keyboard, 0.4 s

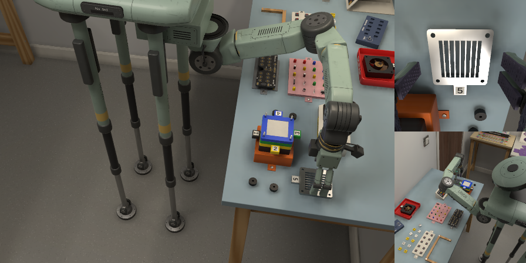R 332 984 665, 0 100 0, -17 0 -99, 102. Base. Camera 1025, 0 77 64, 100 0 0

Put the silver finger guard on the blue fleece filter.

> f6
